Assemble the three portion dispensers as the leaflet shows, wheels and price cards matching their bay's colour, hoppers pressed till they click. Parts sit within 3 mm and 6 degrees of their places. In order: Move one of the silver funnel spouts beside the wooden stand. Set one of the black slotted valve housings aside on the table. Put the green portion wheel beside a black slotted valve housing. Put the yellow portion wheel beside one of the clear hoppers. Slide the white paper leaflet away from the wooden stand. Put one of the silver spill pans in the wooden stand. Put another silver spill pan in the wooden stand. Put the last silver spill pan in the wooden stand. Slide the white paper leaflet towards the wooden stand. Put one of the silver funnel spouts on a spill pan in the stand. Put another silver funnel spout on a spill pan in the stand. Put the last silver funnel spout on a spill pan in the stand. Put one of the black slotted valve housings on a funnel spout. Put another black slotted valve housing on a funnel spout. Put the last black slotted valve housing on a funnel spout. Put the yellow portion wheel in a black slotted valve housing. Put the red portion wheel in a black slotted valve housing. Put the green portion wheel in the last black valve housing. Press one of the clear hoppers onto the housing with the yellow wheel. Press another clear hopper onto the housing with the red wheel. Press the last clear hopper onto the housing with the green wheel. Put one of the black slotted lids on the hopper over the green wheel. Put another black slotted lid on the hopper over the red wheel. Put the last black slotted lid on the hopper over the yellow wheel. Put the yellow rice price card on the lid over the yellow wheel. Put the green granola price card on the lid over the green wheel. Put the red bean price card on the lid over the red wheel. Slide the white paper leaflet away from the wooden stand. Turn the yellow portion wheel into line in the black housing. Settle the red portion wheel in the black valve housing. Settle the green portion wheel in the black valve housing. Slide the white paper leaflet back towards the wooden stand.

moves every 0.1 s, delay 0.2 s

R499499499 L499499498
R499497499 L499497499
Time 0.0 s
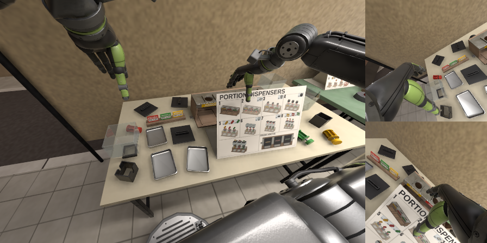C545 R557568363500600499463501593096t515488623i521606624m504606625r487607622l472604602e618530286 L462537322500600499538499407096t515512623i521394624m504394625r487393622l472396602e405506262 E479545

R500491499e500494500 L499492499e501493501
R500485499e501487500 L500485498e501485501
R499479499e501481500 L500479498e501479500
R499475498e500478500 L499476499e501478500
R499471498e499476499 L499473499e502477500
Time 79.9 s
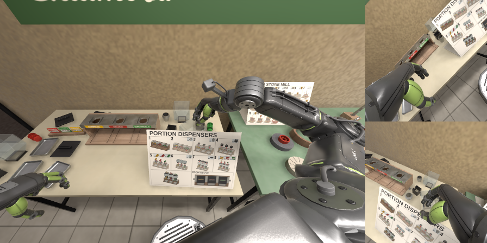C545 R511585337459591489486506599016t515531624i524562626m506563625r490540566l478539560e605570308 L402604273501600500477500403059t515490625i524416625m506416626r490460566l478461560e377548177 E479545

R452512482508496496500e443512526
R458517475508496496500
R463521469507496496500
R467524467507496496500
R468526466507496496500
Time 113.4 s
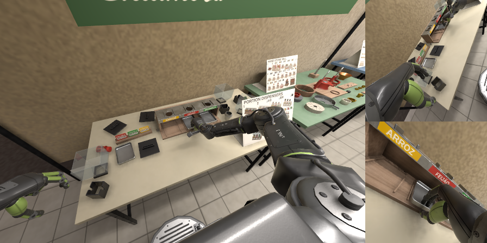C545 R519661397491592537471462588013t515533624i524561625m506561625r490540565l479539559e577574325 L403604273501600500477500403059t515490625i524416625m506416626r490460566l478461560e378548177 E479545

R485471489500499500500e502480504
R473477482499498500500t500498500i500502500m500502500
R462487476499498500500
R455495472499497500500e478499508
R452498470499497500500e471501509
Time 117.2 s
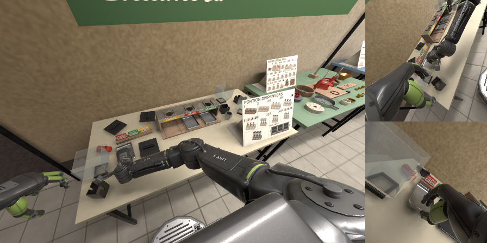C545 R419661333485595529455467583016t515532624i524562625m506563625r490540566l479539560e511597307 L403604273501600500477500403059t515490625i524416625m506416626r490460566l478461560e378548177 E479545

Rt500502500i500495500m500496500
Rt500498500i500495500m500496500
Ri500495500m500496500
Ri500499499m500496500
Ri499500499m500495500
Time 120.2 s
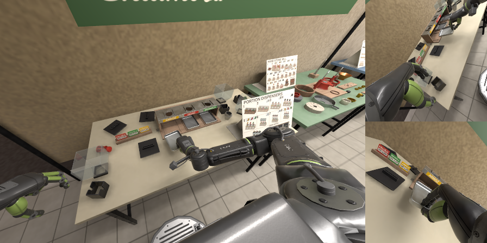C545 R496646347486593534462463585000t514539623i523551625m506553625r490543556l478542550e586588315 L402604273501600500477500403059t515490625i524416625m506416626r490460566l478461560e377548177 E479545

R480514547501501500500e471506511
R482512544e470506509
R485509536e474505507
R490506526e480503505
R493503516501500501500e486502503
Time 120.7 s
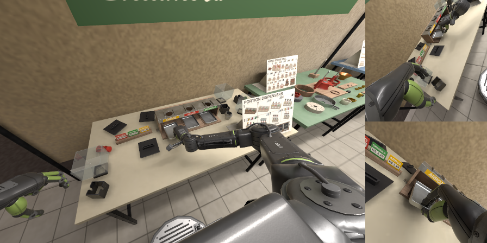C545 R489655373486593535464462586000t514539623i523551625m506553625r490543556l478542550e575589320 L403604273501600500477500403059t515490625i524416625m506416626r490460566l478461560e378548177 E479545

R496501509e491502502
Re495502501
R500499500
hold
hold
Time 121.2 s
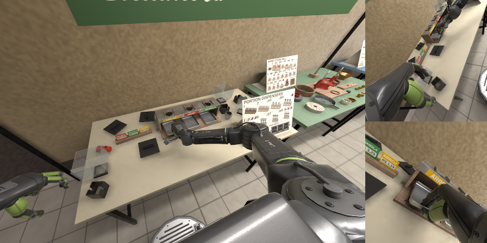C545 R485657382486592535465462585000t514539623i523551625m506553625r490543556l478542550e568590322 L403604273501600500477500403059t515490625i524416625m506416626r490460566l478461560e378548176 E479545

hold
hold
hold
R500499500501502501500
R500500501501504501500
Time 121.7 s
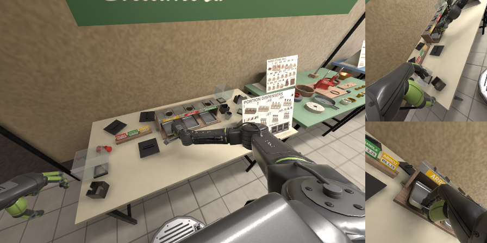C545 R485657382486592535465462585000t514539623i523551625m506553625r490543556l478542550e568590322 L403604273501600500477500403059t515490625i524416625m506416626r490460566l478461560e378548176 E479545

R499500501500505501500
R499500501500505501500
R499502500500504501500
R500505501
R501506501500501500500
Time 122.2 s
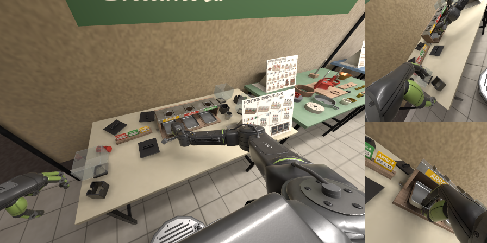C545 R484658382487592537472461588000t514539623i523551625m506553625r490543556l478542550e566592321 L403604273501600500477500403059t515490625i524416625m506416626r490460566l478461560e378548177 E479545

R501505500
hold
R501500499
hold
hold
hold
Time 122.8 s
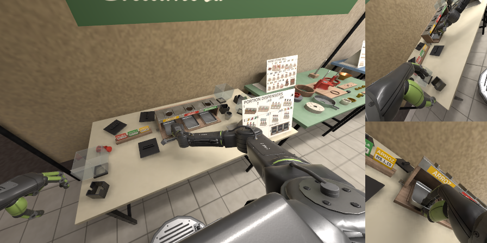C545 R484661383487592537473461588000t515539623i524552626m506554625r490543556l478542550e564594321 L403604273501600500477500403059t515490625i524416625m506416626r490460566l478461560e378548177 E479545

Rt502508497i499494498m500496498
Rt500499500i500499500m500499500
Rt500498500i500502500m500502500
Rt500496500i500504500m500504500
Rt500494500i500512500m500506499r500499502l500499501
Rt500492501i500510500m500506500r500496504l501498505
Rt501491501i500505499m500503500r500499505l500499504
Rt501491502r500499503l501498504
Rt500500501i500498500r500501505l500499504
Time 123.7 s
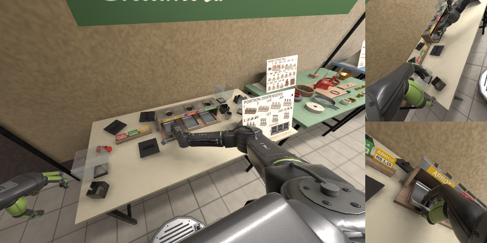C545 R484661383487592537473461588013t514533623i523563626m506561625r490541558l479540553e564594321 L403604273501600500477500403059t515490625i524416625m506416626r490460566l478461560e378548177 E479545

Rt500503500l501499504
Rt500504500
Rr500500502
Rl500500501
R501494500r500499501
R501485500r500499501
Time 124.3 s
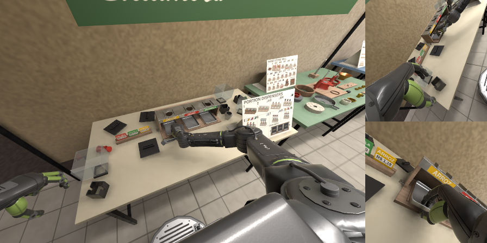C545 R484661383487592537473461588014t515532624i523561626m506561625r490541564l479539559e564594321 L403604273501600500477500403059t515490625i524416625m506416626r490460566l478461560e378548177 E479545

R507475500499500499500e510484507
R516467500497500497500e518475509
R529468501494500493500t500494500i500507500m500507500
R542476501491499490500
R550481501490499489500
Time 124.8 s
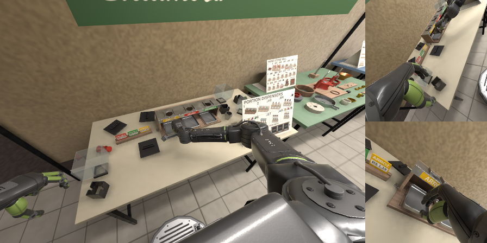C545 R489650383491593534472465589014t515532624i523561626m506561625r490540566l479539560e572584324 L403604273501600500477500403059t515490625i524416625m506416626r490460566l478461560e378548177 E479545

R552483501489499488500e530469498
R551484501489498487500e526469497
R551484502489498487500e524472495
R551484502489499488500
R550484501489499488500
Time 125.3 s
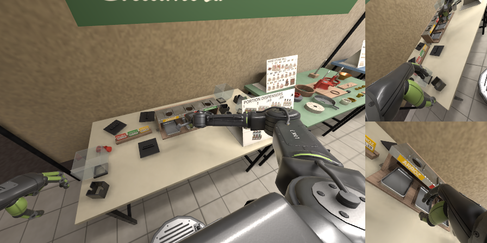C545 R513641383510598518465486593026t515526624i523568626m506568625r490540566l479539560e585571323 L403604273501600500477500403059t515490625i524416625m506416626r490460566l478461560e377548177 E479545

R551484501490499487500
R551484501490499487500
R551484501489499488500
R550484501489499488500
R550484501490499487500e507487496
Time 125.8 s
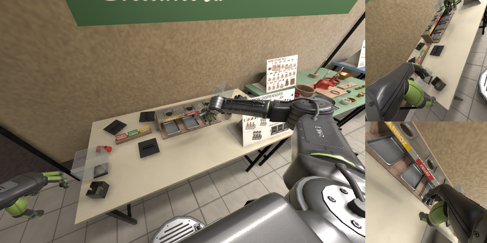C545 R542633384533595500463513592026t515526624i523568626m506568625r490540566l479539560e595561318 L403604273501600500477500403059t515490625i524416625m506416626r490460566l478461560e377548177 E479545

R551484501490499487500
R550485501489499488500
R547487500490499488500
R541493499493499490500
R532502497495499494500
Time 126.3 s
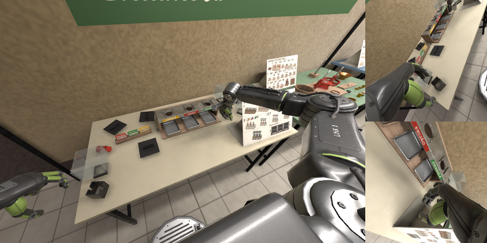C545 R571624385553583482467540586026t515526624i523568626m506568625r490540566l479539560e600555315 L403604273501600500477500403059t515490625i524416625m506416626r490460566l478461560e377548177 E479545

R520507496
R510507497
R505504498500500499500
hold
hold
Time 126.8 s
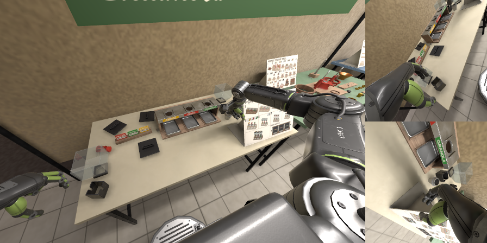C545 R586624384561575477470549582026t515526624i523568626m506568625r490540566l479539559e602555313 L402604273501600500477500403059t515490625i524416625m506416626r490460566l478461560e377548177 E479545

hold
hold
hold
Rl500501500
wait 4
R500499498l500499501
hold
hold
R500499499
hold
R501500499l500500499
R506503497
R512507496501500501500
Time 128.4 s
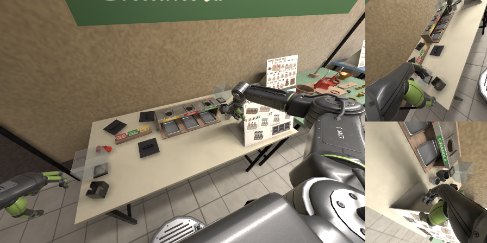C545 R586625383562575477471550582026t515526624i523568626m506568625r490540566l479539560e602555313 L403604273501600500477500403059t515490625i524416625m506416626r490460566l478461560e377548177 E479545

R517511495
R518513494
R515513494
R512512495i500494500m500496500
R508509496
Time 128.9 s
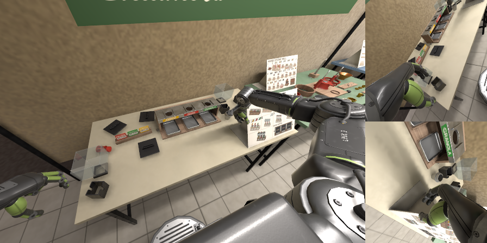C545 R593631381562575477471549582027t515526624i523568626m506568625r490540566l479539559e605557310 L402604273501600500477500403059t515490625i524416625m506416626r490460566l478461560e377548177 E479545

R505505497i500494500m500496500
R503502498i500494500m500495500
R502500499i500494500
Ri500494500m500495500
Ri500493500m500495500
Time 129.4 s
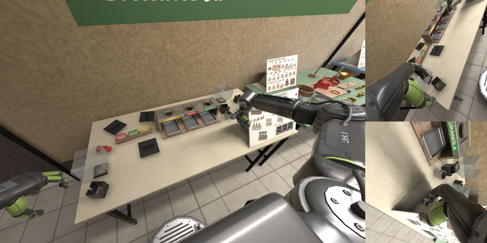C545 R596634380562575477470549582020t516525625i524559626m506562625r490540566l479539559e607558309 L402604273501600500477500403059t515490625i524416625m506416626r490460566l478461560e377548177 E479545

Ri500494500m500495500
Ri500495499m500495500
Rm500495500
Rt499503500i500498499m500497500
Rt500509499i499497499m500499499r500500499
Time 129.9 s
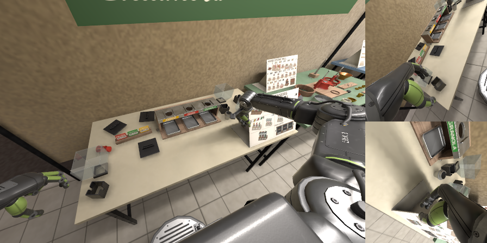C545 R596634380562575477470549582012t516525625i524550626m506554625r490540566l479539559e606558309 L402604273501600500477500403059t515490625i524416625m506416626r490460566l478461560e377548177 E479545

Rt501516496i498493498m500497497r500500497l500501498
Rt501523492i497490496m499493495l501500497
Rt501521493i498491496m499491496r500500497l501501497
Ri498492496r500500497l501500498
Rm500497499l500500498
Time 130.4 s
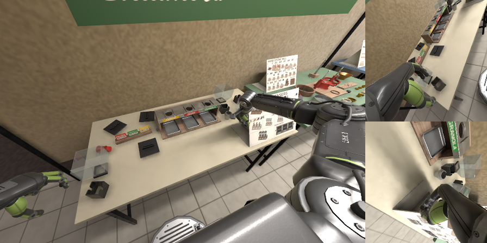C545 R596634380562575477471550582000t515535623i522543623m505546621r490540563l479540557e606558309 L402604273501600500477500403059t515490625i524416625m506416626r490460566l478461560e377548177 E479545

R499499499t502518493i497495497r500500497l500500498
R498499499i497495498l500500498
R495499498i497495498r500500497l500500498
R491499497l500500498
R488499496r499501498
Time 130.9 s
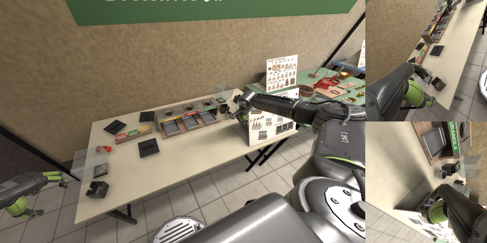C545 R596634380562575476471550582000t514536623i523543623m505544620r491540560l479541555e606558309 L402604273501600500477500403059t515490625i524416625m506416626r490460566l478461560e377548177 E479545

R485499495r499501498l500500498e499497501
R482499493e499496501
R480499493r500501498l500501498
R478499492
R475499491r500501499l500500498
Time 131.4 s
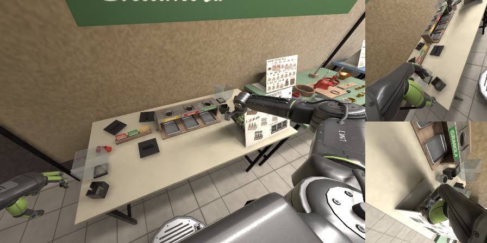C545 R587635377562575476471550582000t513536623i523542623m505544620r490541557l478542553e605557311 L402604273501600500477500403059t515490625i524416625m506416626r490460566l478461560e377548177 E479545

R472499490r500502499
R470499490
R468499490
R468499489
R465499488
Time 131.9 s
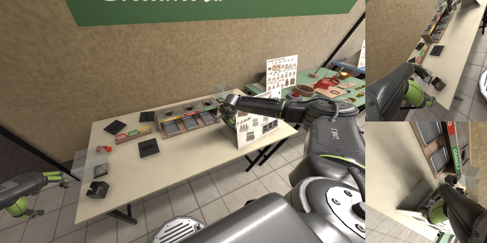C545 R574635373562575477471550582000t513536623i523542623m505544621r490543556l478543552e602558313 L402604273501600500477500403059t515490625i524416625m506416626r490460566l478461560e377548177 E479545

R465499488t504518493i498497498m500496499e486500511
R465499487e484499512
R464498487t503517494e481502513
R463499487m499495498e478503514
R462499487
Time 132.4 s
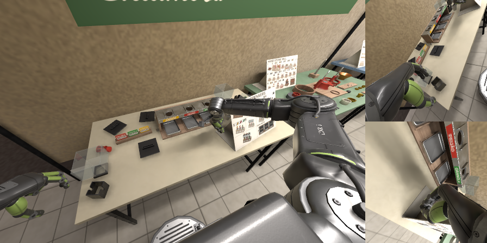C545 R554635366561576477470549582000t515540622i523546624m506545622r490543555l478542551e595559319 L403604273501600500477500403059t515490625i524416625m506416626r490460566l478461560e377548177 E479545

R463499487
R463499487t502510496i498495498m501497499r499501499l500500498
R464499488t501502499i499499499m502501501r499501498l500501498
R464499488t500496501i501502501m501504502r500500499l500500499
R465499488r500499502l501499502e471501510
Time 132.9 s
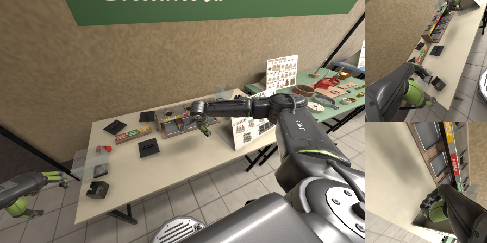C545 R531634359562576477470549582000t515540623i523547624m505545623r490544555l478542550e579561327 L403604273501600500477500403059t515490625i524416625m506416626r490460566l478461560e378548177 E479545

R467499488r500498504l501498503
R468499489t500505498i499497498m500499499r500498505l501498504
R470500490t501513495i498493497m500494497r500499503l501499502
R472499490t502518493i497491496m500491496r500501500l501500500
R474499490t502512496i498495497m500495497r500501497l500501498
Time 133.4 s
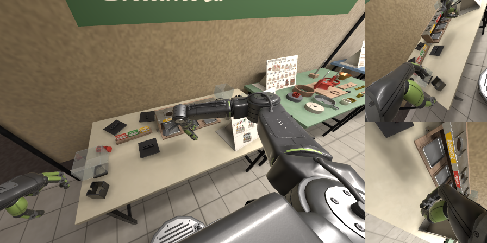C545 R515635353562575477470549582000t515538623i523548625m506548624r490542559l478540553e567563331 L403604273501600500477500403059t515490625i524416625m506416626r490460566l478461560e378548177 E479545

R477499492t501501500i499499500m499500500
R479500492t500496501i500502501m498502501r500501498l500501498
R482499493i500501500m499502501r500500501l501500500
R485499494r500499502l501499502e484498501
R488499496t501504499i499498499m500498499r500499503l501499503
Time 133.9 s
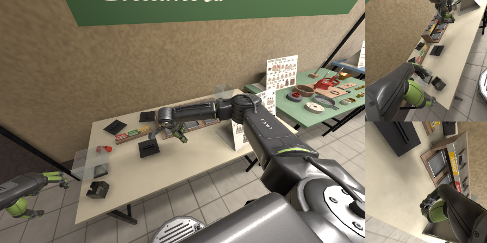C545 R501635348562575477470549582000t515538623i524549625m505548624r490543556l478541551e554565332 L403604273501600500477500403059t515490625i524416625m506416626r490460566l478461560e378548177 E479545

R490499497t502514495i498495497m500493496
R493499496t502513496i499497498m500494497r500501498l500501498
R497499498t501502499i501502500m500501500
R499499499t501498500i502503501m500503501
Ri501504501m500502501r500500501l500500501
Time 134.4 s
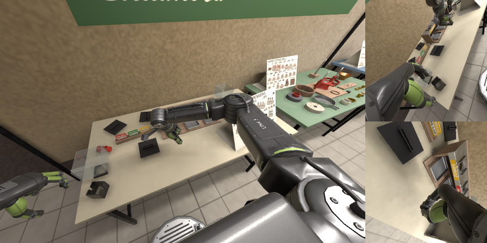C545 R495635346562575477470549582000t514538623i522545624m506546623r490542558l479541553e547565333 L403604273501600500477500403059t515490625i524416625m506416626r490460566l478461560e378548177 E479545

Rr500499502l500499502
Rt501502500i501503501r500499503l500499503
Rt502510497i500499499m500496498
Rt503518493i499494497m499492495r499500500l501500500
Rt502513495i499496498m500494497r499501497l501501498
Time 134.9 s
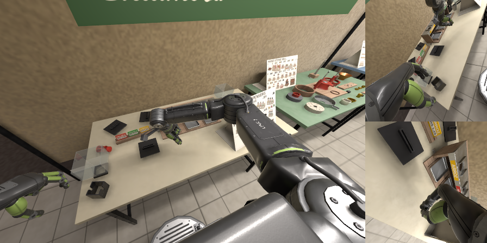C545 R494635346561576477470549582000t514536623i523546624m506549624r490542559l478540554e547565332 L403604273501600500477500403059t515490625i524416625m506416626r490460566l478461560e378548177 E479545

R502499500t502503499i500501500m500499500
Rt501497501i501505501m501502501l500501498
Rm500502501l500500499
Rr500500501l500499501
Rr500499502l501499502
Ri501506502
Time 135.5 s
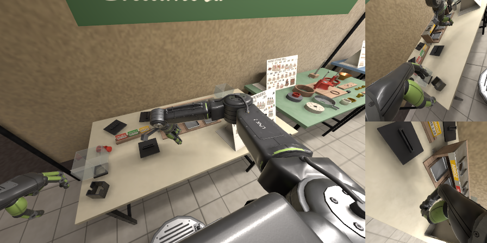C545 R495635347561576477470549582000t514536623i523546624m506548624r490542557l478541552e547565332 L403604273501600500477500403059t515490625i524416625m506416626r490460566l478461560e378548177 E479545

R502500499t501499500i502510502m500505500r500500502l500500502
Rt501496501i502513502m500511501r500500504l500500503
Rt500495501i501513500m500513501r500499503l500499503
Rt500496501i500510499r500500503
Rr500500502l500500502
Rr500500502
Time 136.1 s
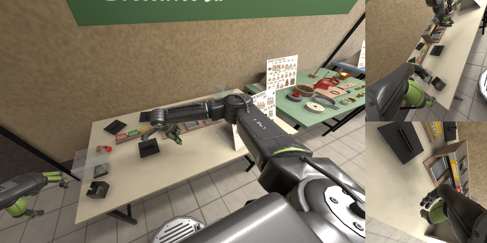C545 R495635346561576477470549582009t515533624i524556626m506558625r490541562l478540556e547565332 L403604273501600500477500403059t515490625i524416625m506416626r490460566l478461560e378548177 E479545

Rr500500502l501500502
hold
Rr500499501
Rr500499501l500499501
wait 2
R508498501501497498500t500495500i500505500m500505500
R517497503502495495500
R528496505504493492500
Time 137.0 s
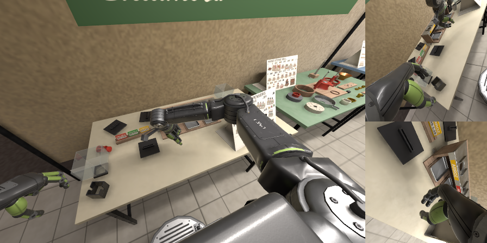C545 R495635346562575478470549582017t515531624i524563625m506562625r490540566l478539560e548565333 L403604273501600500477500403059t515490625i524416625m506416626r490460566l478461560e378548177 E479545

R536496506505491489500
R541496507505489488500
R544496508506488487500e521488500
R545496508506488486500e521488499
R544495508506488486500
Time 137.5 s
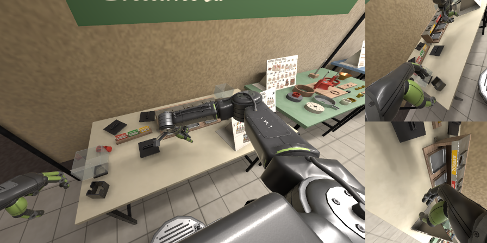C545 R513633351577564495465548581026t515526624i524567625m506567625r490540566l478539560e558561333 L403604273501600500477500403059t515490625i524416625m506416626r490460566l478461560e378548177 E479545

R544495508506488487500
R545497508506488487500
R546497508506489487500
R548497509506489487500e527492492
R548501510505491489500e529494490
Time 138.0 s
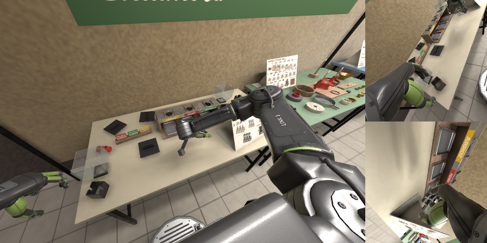C545 R535630356588544519459548578026t515526624i524567625m506567625r490540566l478539560e569558331 L403604273501600500477500403059t515490625i524416625m506416626r490460566l478461560e378548177 E479545

R547504512504493492500e535504485
R539505511502496495500e535510483
R529504509501498498500e526510485
R518503506e518507489
R510502503e511505493
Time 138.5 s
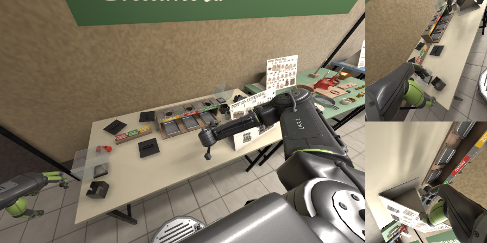C545 R559630363590526535457549575026t515526624i524567625m506567625r490540566l478539560e586558324 L403604273501600500477500403059t515490625i524416625m506416626r490460566l478461560e377548177 E479545

R504500501
hold
R501499499
hold
hold
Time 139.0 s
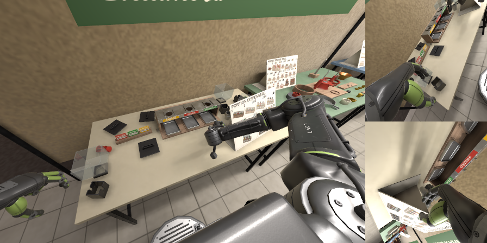C545 R565631365590525536456549575026t515526624i524567625m506567625r490540566l478539560e592560321 L403604273501600500477500403059t515490625i524416625m506416626r490460566l478461560e377548177 E479545

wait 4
R500499499
R499499499
hold
hold
hold
R507500502
R512501506
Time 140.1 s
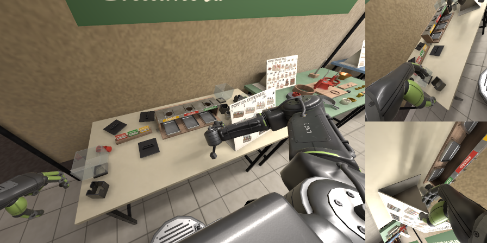C545 R564632365590525536456549575026t515526624i524567625m506567625r490540566l478539560e592560321 L403604273501600500477500403059t515490625i524416625m506416626r490460566l478461560e377548177 E479545

R516503507
R517503507e513505490
R516503506
R514503504t500505500i500495500m500495500
R510502503
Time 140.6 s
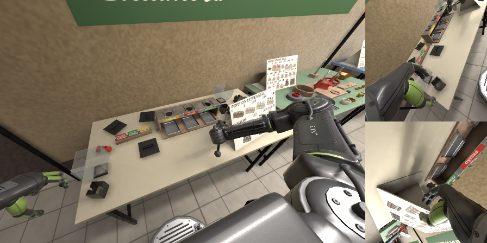C545 R571633369590525535456549575026t515526624i524567625m506567625r490540566l478539560e596561318 L403604273501600500477500403059t515490625i524416625m506416626r490460566l478461560e377548177 E479545

R506501502i499494500m500495500
R503499500t500504500i499494500m500495500
R501499499i500494500m500495500
Rt500504500i500494500m500495500
Rt500504500i500494500m500495500
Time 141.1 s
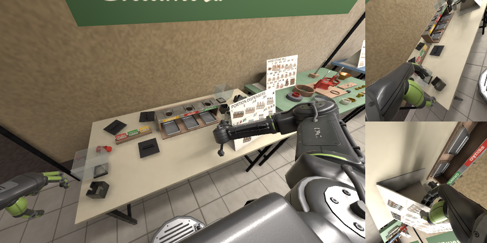C545 R575634370590525536456549575013t515532624i523560626m506560626r490540566l478539560e598561316 L402604273501600500477500403059t515490625i524416625m506416626r490460566l478461560e377548177 E479545

Rt500504500i500494500m500495500
Rt500504500i500495499m500494499
Rt500504500i500498499
Rt500501500i500498500m500499500
Rt501509497i498494498m500497498r500500499l501501499
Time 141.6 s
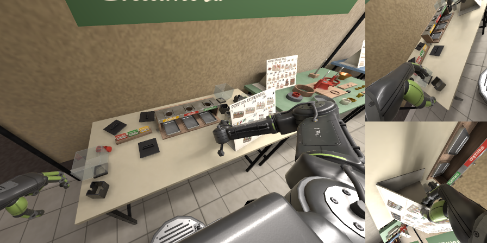C545 R575634370590525536456549575001t515537625i524552626m506553626r490540566l478539560e598561316 L403604273501600500477500403059t515490625i524416625m506416626r490460566l478461560e377548177 E479545

Rt502517493i497490496m499493496r500500497l501500497
Rt502522491i496488495m499489494
Rt502521491r500500497l501500497
Ri497488495r500500497l501501497
R499498498
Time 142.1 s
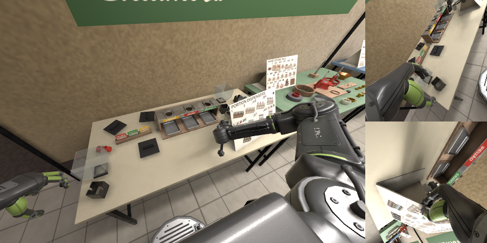C545 R575635370590526536456549575000t515539624i523551626m506552625r490540563l479539557e598561316 L402604273501600500477500403059t515490625i524416625m506416626r490460566l478461560e377548177 E479545

R497498497r500500497l500500498
R494499496r500501497l500500498
R492499494
R488498492
R485498490r500501498l500501499
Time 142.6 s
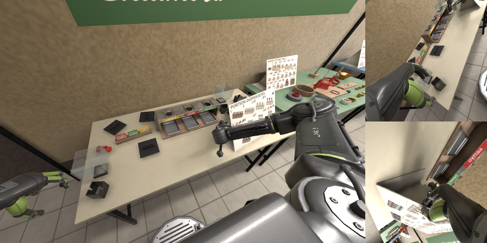C545 R573635369590526536456549575000t515539624i522551626m506552625r490541559l479540553e598562317 L402604273501600500477500403059t515490625i524416625m506416626r490460566l478461560e377548177 E479545

R482499489
R480499488
R477499486r499501499l500501499
R475499485
R473499484e477506512
